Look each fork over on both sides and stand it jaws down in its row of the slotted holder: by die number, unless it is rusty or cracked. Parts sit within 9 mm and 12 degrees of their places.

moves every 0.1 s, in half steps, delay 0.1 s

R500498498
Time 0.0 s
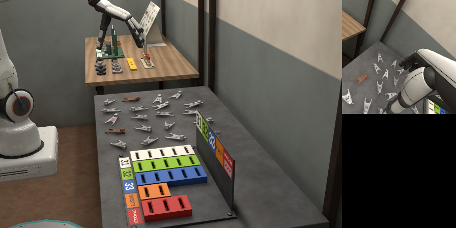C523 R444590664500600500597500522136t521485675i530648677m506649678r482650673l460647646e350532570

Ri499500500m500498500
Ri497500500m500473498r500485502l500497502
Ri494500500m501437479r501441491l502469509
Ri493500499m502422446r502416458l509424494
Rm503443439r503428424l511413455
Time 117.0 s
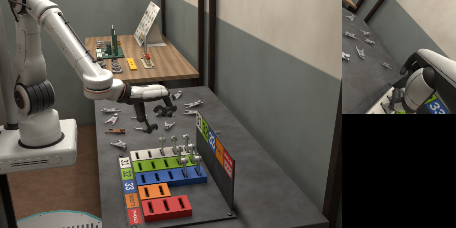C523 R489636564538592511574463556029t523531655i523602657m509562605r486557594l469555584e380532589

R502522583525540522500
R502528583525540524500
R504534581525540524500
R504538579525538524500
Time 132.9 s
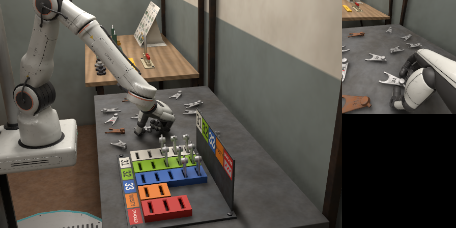C523 R472665609470591530569499572019t524538655i524594656m509562605r486557593l470555584e402537587

Rt500502500i501495500
Rt500502500i501495500
Rt500503500i501495500
Rt500503500i500495500
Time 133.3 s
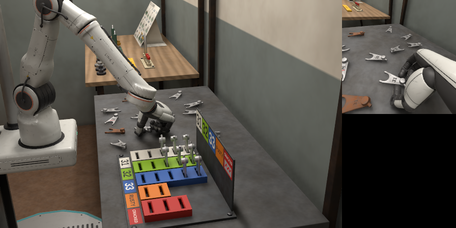C523 R472665609470591530569499572013t525541654i525589656m509562605r486557593l470555584e402538587

R498502500t500503500i500495500
Rt499504500i500495500
Rt499501500i500499499
Rt500505498i501495497m500500497r500500497l501500498
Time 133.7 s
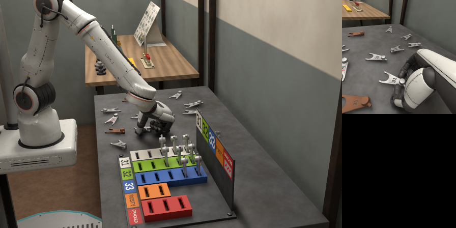C523 R472665609470591530569499572009t525543654i525584657m509562605r486557593l470555584e402538587

Rt501509497i502492496m500499495r500500496l501501496
Rt501510497i502490496r500500496
Rt501511497i502489496m500500495r500500496l501501496
Rm500500495r500500496l501501497
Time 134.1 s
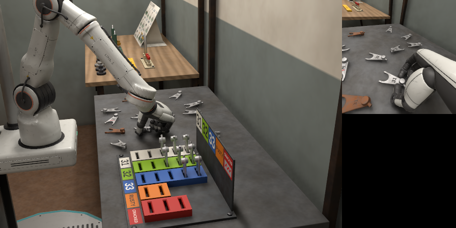C523 R472666609470591530569499572007t525544654i526584656m509561601r486557589l470556581e402538587

Rr500501496l501501497
R498500500m500500496r500501496l500501497
R502490498499500494500m500500496r500501496l500500497
R506476491495498485500t500512496m500500496r499501496l500501497
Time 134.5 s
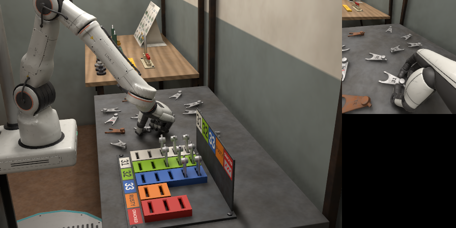C523 R472665609470591530569499572007t525544654i526583656m509561595r486558585l470558577e402538587

R514460479490498469500t500508497i501493497m500501496r499501496l500501497
R520450469485498458500t500505498i500496498m500501497l500501497
R522444465480498453500t501506498i501494498m500502498r500502498l500501498
R521440463478498451500t501507497i501493496m500502498
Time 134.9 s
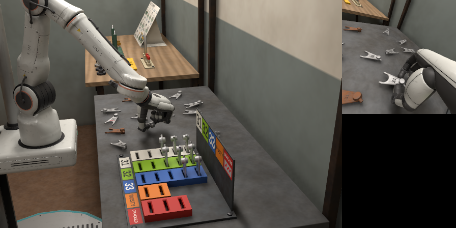C523 R477657603494598521566488574008t524544654i525584657m509562590r486559580l469559573e391534590

R521436463478498451500t501509497i501492496r500502499
R523430461478498449500t501510496i501491495
R521432463478496451500t502511496i502490495
R522432465478494451500i502489495
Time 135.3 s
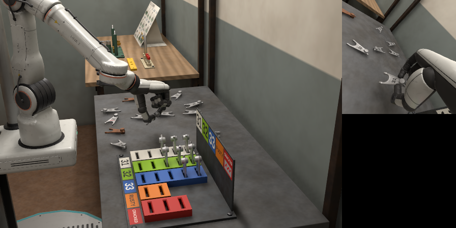C523 R484643594530595505559477578008t524544654i525583656m509564589r486561580l469559572e373531597

R524434465478496451500
R526436464478496453500
R527436464476496454500
R527436462474498452500
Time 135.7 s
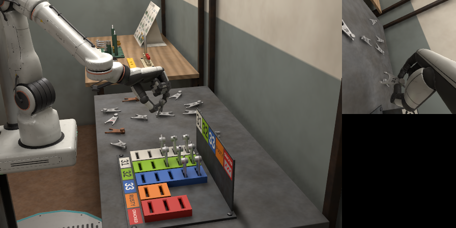C523 R491627586562578492546471584008t525544655i525583656m509564589r486561580l469559572e362532603

R527438462475498454500
R531438461476498454500
R534442465478498453500
R532448467479498457500
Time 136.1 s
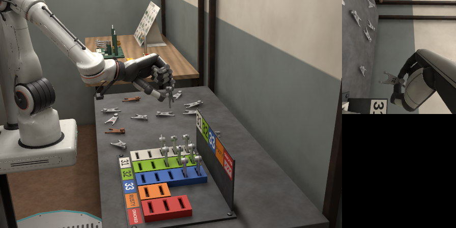C523 R499612577585549482535473590008t525544655i525583656m509564589r486561580l469559572e360532605

R522460475484500469500
R511474484490502480500
R505486493494502489500
hold
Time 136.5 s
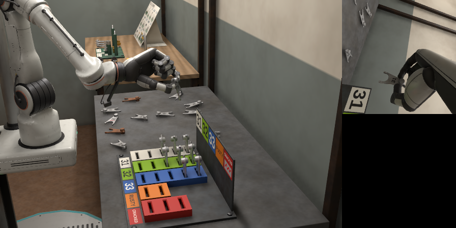C523 R504603572593528478529476592008t525544655i525583656m509564589r486561580l469559572e364532603

hold
hold
R490510492500498500500
R480522482498494502500
R467536466493484507500
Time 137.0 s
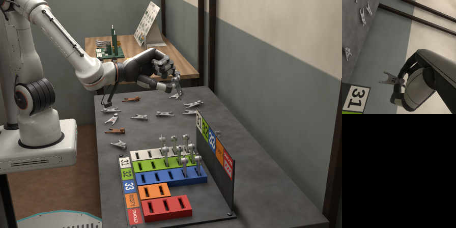C523 R503604571594527478529476593008t525544655i525583656m509564589r486561580l469559572e364532602

R456546452487474515500
R445556440485470519500
R440562434484468522500
R443566438484468522500
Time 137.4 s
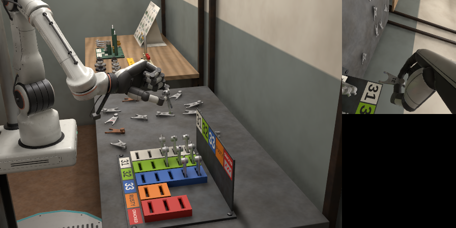C523 R494614563594534491514486598008t525544655i525583656m509564589r486561580l469559572e373531596

R447572441484466522500
R457578449486470521500
R468580462487474519500
R480566480490484512500t501512495i502490495
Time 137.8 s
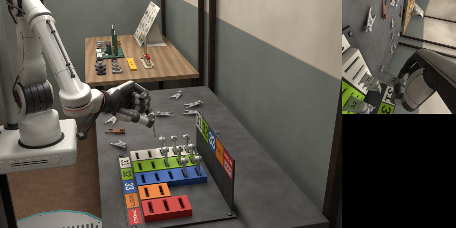C523 R482630551588546509491497600008t525544655i525583656m509564589r486561580l469559572e384534580

R490544492
R496520499
hold
R500500502
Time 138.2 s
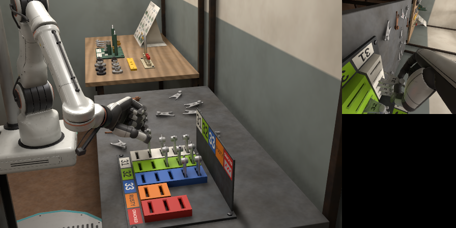C523 R479640549585550514484500599008t525544654i526583656m509564589r486561580l469559572e388537573

R500500502498500502500t500508496i501493497
Rt500505498i501496499
hold
hold
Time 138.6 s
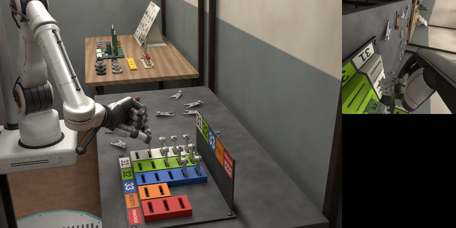C523 R479641549585551513484501599008t525544654i525583657m509564589r486561580l469559572e388536573

R500502500500500502500
R502508500501500504500
R502510502
R500510502
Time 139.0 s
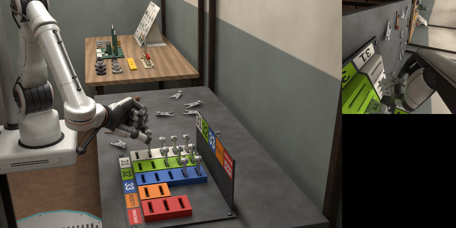C523 R479642549584553514484500599008t525544654i526584657m509564589r486561580l469559572e389537573

R498510500t501507498i501494497
R498510500t501508497i501493496
R498508500t501509497i501492496
R500508500t501510496i501491495
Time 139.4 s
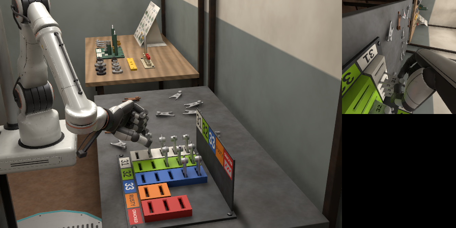C523 R479644549584553514484500599008t525544654i526584657m509564589r486561580l469559572e390537571

R500510500t501511495i502490495
R498510502
R498510502
R500510500
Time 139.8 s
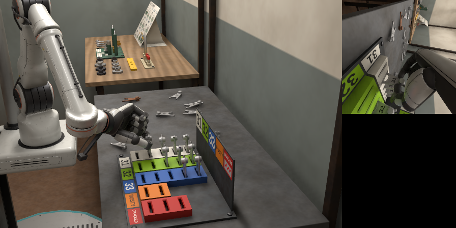C523 R479646549584553514484500599008t525544654i526583657m509564589r486561580l469559572e390538570

R500508500
R498506500
R498504502
hold
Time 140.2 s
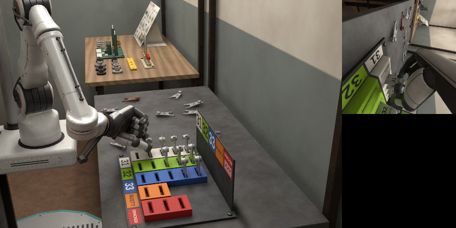C523 R479648549584553514484500599008t525544654i526583657m509564589r486561580l469559572e391539569

hold
R498500500t501509496i501492496
Rt500504499i500497499
Rt500499500i500501500
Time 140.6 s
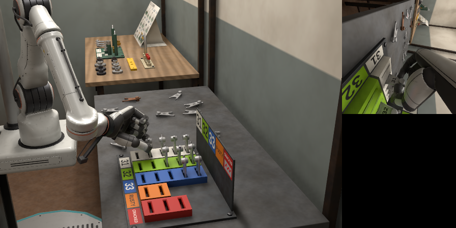C523 R479649549584553514484500599008t525544654i526583657m509564589r486561580l469559572e391539569

Rt500499500
Rt500498500i500502500
Rt500498500i500502500
Rt500495500i500506500m500499502r500499501l500499501
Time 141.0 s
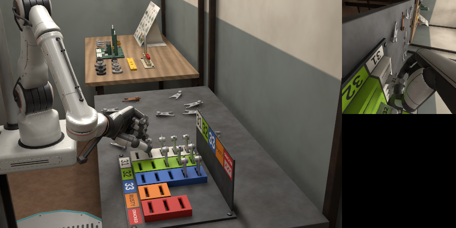C523 R479649549584553514484500599011t525542655i526585657m509564589r486561580l469559572e391539569

R498496500t499490501i498512499m500499508r500500505l501498505
R487486498t498488504i498514500m500497511r500498505l500498504
R476472501t499493502m500498511r500498510l501498508
R471452520501498506500t499498500i499505501m499500508l500499505
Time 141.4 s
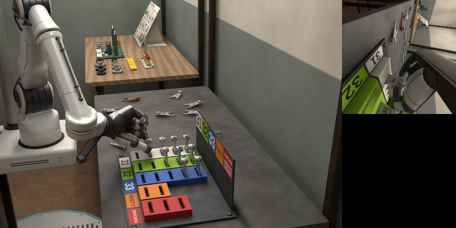C523 R478648548584553514484500599025t524533656i524597656m509562596r486560584l469558576e391538569

R477442547503496514500m499501505r500499507l500500504
R503454575505494527500l500500502
R529472596512490540500m500500502r500499502l501500502
R547484605513486544500r500499502l501500502
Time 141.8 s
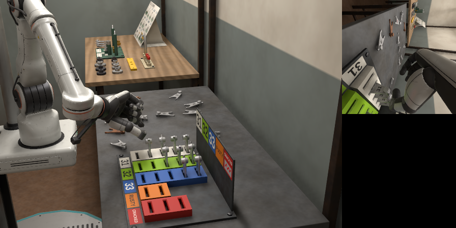C523 R474638557577562516482496598029t523531656i523602657m508562604r486558592l469557581e384534581

R552490608511484543500l501500502
R555496609508484541500l500499501
R555498613505484538500l500499501
R558500615503486534500
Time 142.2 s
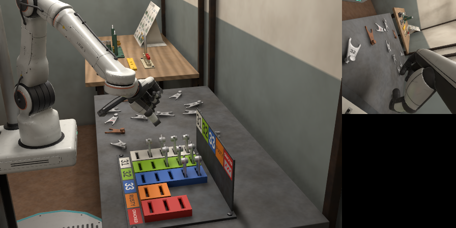C523 R483637581550582527476483596029t523531656i523602657m509562605r486557594l470556584e391535584

R558504615498488533500
R560506618496490531500
R560508618496492529500
R560510618493494528500
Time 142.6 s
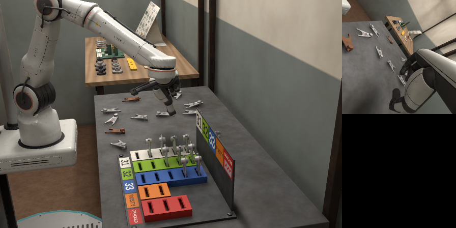C523 R495638606524593528473479594029t523531656i523602657m509562605r486557594l469556584e405539587

R558512619491496526500
R559514621491500524500
R559516621488504523500
R558520617486510521500
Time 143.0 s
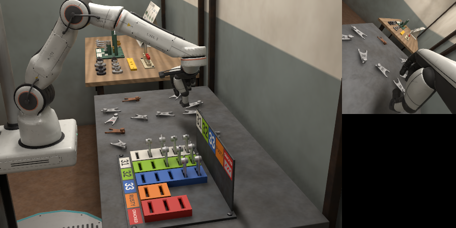C523 R507641631502598521475480595029t523531656i523602657m509562605r486557594l469556584e422548594

R556522619485514519500
R556526617485518519500
R553530614485524519500
R549538604485526517500
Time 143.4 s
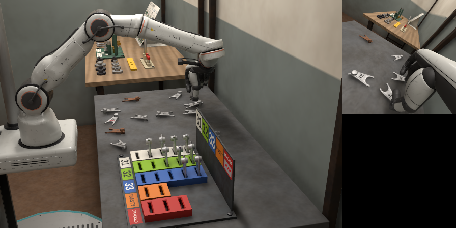C523 R518646655485599509486489598029t523531656i523602657m509562605r486557594l469556584e438562606

R541544594489522515500
R527544566494514509500
R513536534498506502500
R505520513
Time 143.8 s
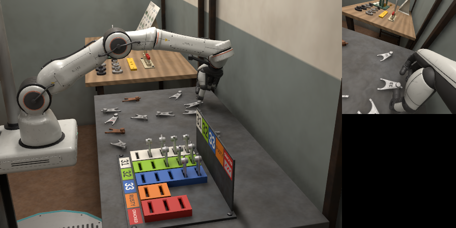C523 R526655674473596501502499600029t523531656i523602657m509562605r486557594l469556584e448579616

hold
hold
hold
hold
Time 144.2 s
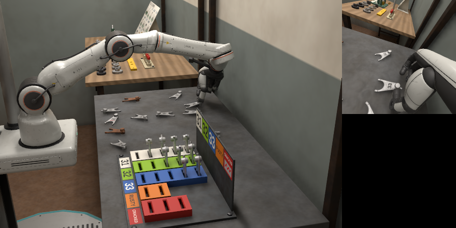C523 R527658676474597502503499600029t523531656i523602657m509562605r486557594l469556584e449581617

hold
hold
R497498496
hold
hold
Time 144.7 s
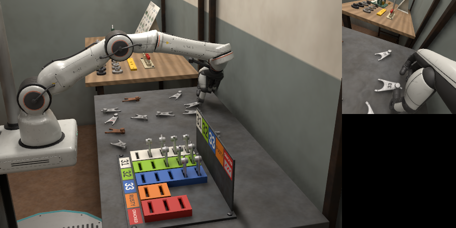C523 R527658675474597502503498600029t523531656i523602657m509562605r486557594l469556584e448580617

R500498498
hold
R497502496t501505499i501495499
R495510495500502500500
R495518495i500496499
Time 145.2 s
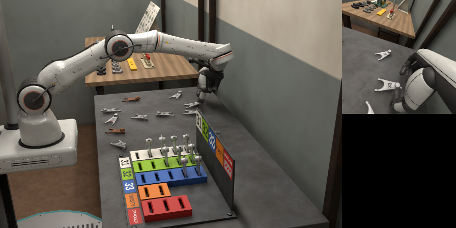C523 R527658675474597502503498600028t523532656i523601657m509562605r486557594l469556584e448580617

R493524495i500495500
R491526498498500500500t500505500i500495500
R494520499
R496512499i501495500
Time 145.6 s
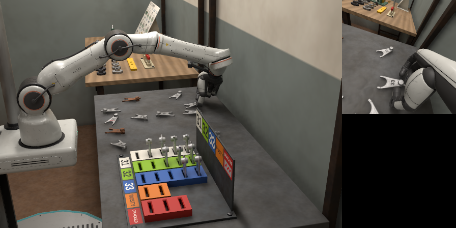C523 R526663674474596502504499600020t524537655i524594657m509562605r486557594l469556584e448580616

Rt500498500i501495500
R498498498i501495500
Ri500495500
Ri500495500
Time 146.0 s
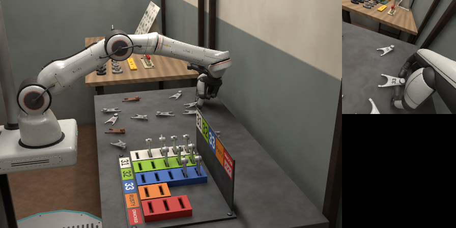C523 R525665674474596501504499600016t524538655i525589657m509562605r486557594l469556584e448580617

Ri500495500
Ri501494500
Ri501494500
Ri501494499
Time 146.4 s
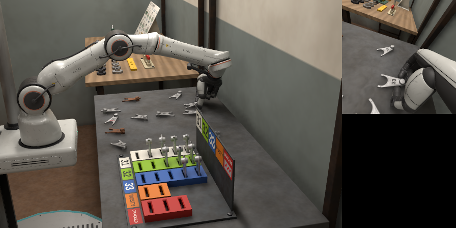C523 R525665675474596501504499600014t524537655i525584657m509562605r486557594l469556584e448580617

Rt500503499i500499499
Rt501509498i500496497m500500499r500501498l501500499
Rt501513497i501493496m500499495r500500496l501501496
Rt502512496i502490495r500500496
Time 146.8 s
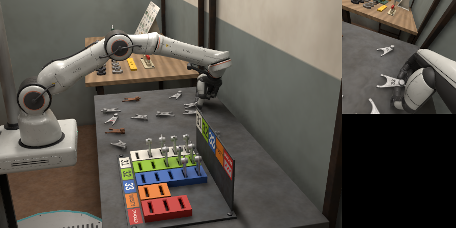C523 R525665675474596501504500600011t524539655i526581657m509562605r486557594l470556584e448580617

Rt501510496m500500495r500500496l501501496
Rt501511496i502489495m500500495r500500496l501501497
Ri502488495r500500496l501501497
Rt501512496m500500496r500501496l500501497
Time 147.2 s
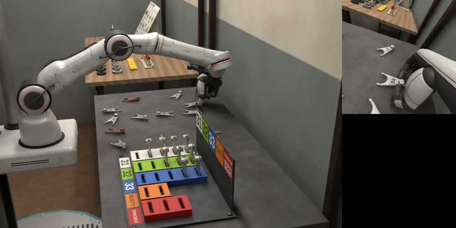C523 R525665675474596501504499600008t524542654i526580657m509561599r486557588l470557579e448580617

Ri502488494m500500496r499501496l500501497
Rm500500496r499501496l500501497
Rm500500496r499501496l500501497
hold
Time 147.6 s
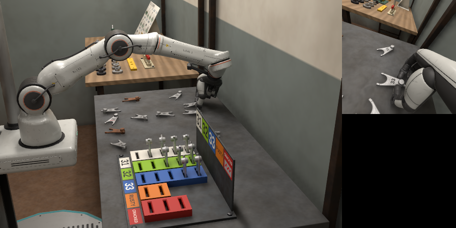C523 R525665675474596501504499600008t524541655i526580657m509561593r486558584l470558575e448580617

Rm500502497r500502498l500501498
R497490495502500498500
R493478485505496493500
R487458466509490484500m500501499r499502499
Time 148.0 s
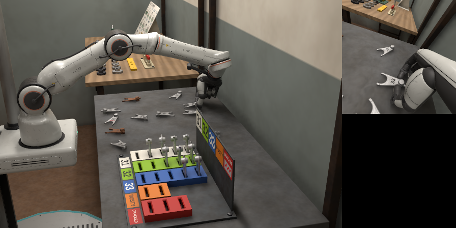C523 R525665674474597502503499600008t524541655i526580657m509563590r486559581l469560573e448579616

R482442438513484475500
R476432419514482467500
R471430408515484462500
R464432403514488458500
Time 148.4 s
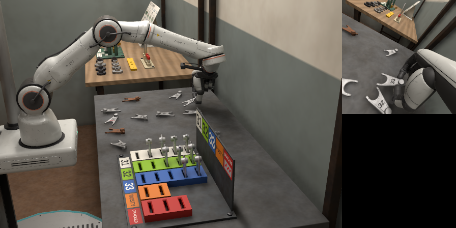C523 R523654663492599508492491599009t524542655i526580657m509564589r485561580l469560572e438563609

R462436400512490459500
R457442398510492459500
R453448399510494457500
R447454400510494457500
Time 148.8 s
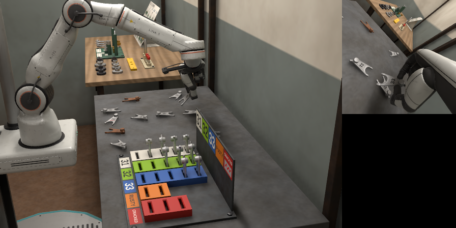C523 R517640643523595519481485597009t524542655i526580657m509564589r485561580l469560572e417544598

R445460401508496458500
R445466397507496456500
R445472399509498453500
R445476401509498453500
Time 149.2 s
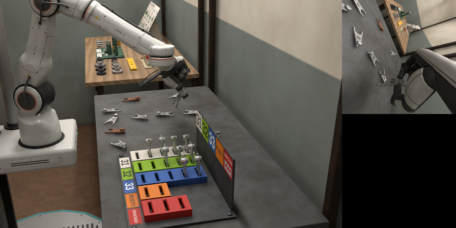C523 R507631621553580528472486595009t524542655i526580657m509564589r485561580l469560572e395535592

R446478403507500452500
R446478403504502450500
R448478404502504451500
R448478404500508451500
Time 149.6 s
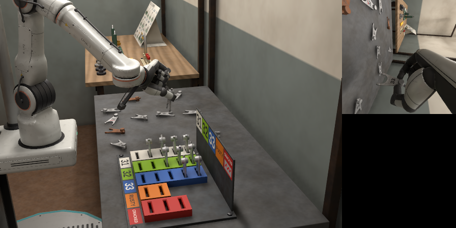C523 R496624601579552532468491594009t524542655i526580657m509564589r485561580l469560572e383532591

R447476407500510449500
R442474414496512450500
R441476420493514453500
R449480441492512461500
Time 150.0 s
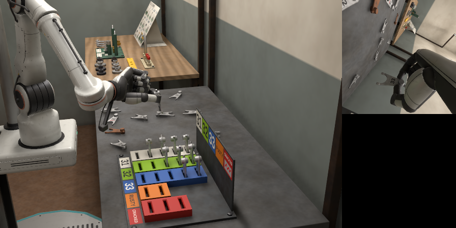C523 R484617580595518526473502596009t524542655i526580657m509564589r485561580l469560572e379532589

R464486462493510473500
R482490481493508485500
R495494493497504495500
hold
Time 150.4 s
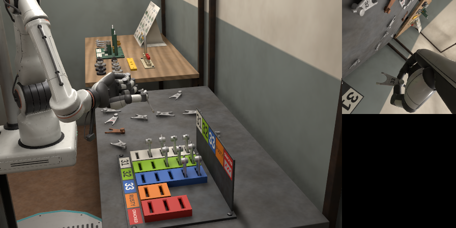C523 R476612571598498518482513598009t524542655i526580657m509564589r485561580l469560572e377532589

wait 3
R500500502
hold
R500500502
hold
hold
R505498485500500502500
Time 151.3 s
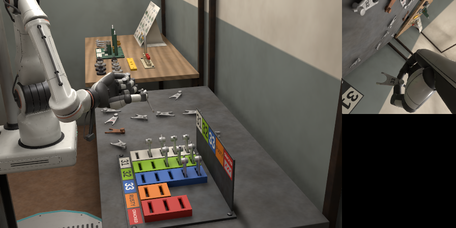C523 R477612571598497518482513598009t524542655i526580657m509564589r485561580l469560572e377532589

R513496463501500504500
R526496434502498512500
R533498410506498519500
R540500394507500523500
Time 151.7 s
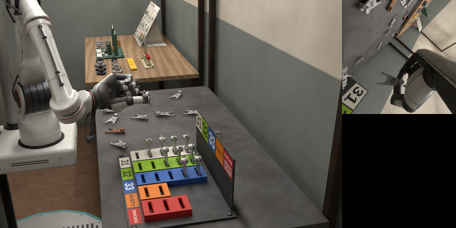C523 R479612563598502519481511598009t524542655i526580657m509564589r485561580l469560572e381533583

R542506392507500525500
R542516394505500525500
R540526396505502524500
R537538401505502524500
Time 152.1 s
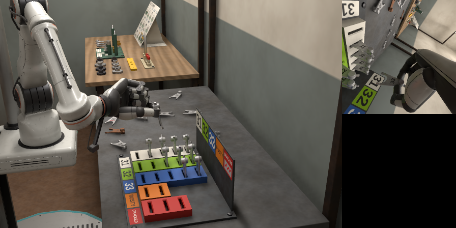C523 R488615540596519521478502597009t524542655i526580657m509564589r485561580l469560572e390539567

R535554407507502525500
R528572425504504522500
R522582447503504514500
R511570471
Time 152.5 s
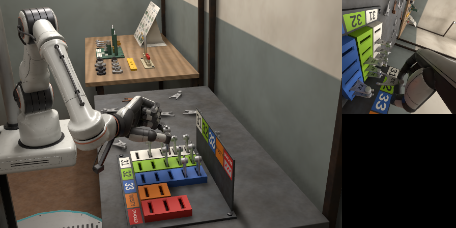C523 R495628520591535523477493597009t524542655i526580657m509564589r485561580l469560572e400551550

R504548489498504502500
R498520500
R498504502
hold
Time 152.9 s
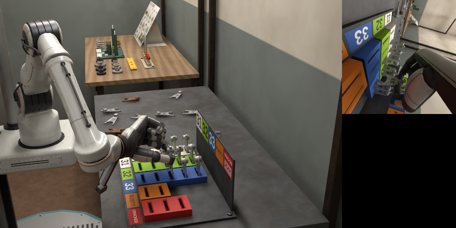C523 R497640516590537523479492597009t524542655i526580657m509564589r485561580l469560572e404557544

hold
hold
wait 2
R499496504
hold
